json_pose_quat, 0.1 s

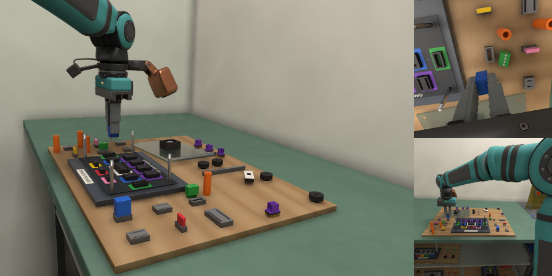R 387 569 79, 0 0 -100, -38 92 0, 14. Camera 411 -262 256, 24 94 -23, 97 -23 5
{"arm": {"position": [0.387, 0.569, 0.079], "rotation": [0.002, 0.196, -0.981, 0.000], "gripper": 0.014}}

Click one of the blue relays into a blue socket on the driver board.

{"arm": {"position": [0.388, 0.499, 0.079], "rotation": [0.002, 0.170, -0.985, 0.000], "gripper": 0.006}}
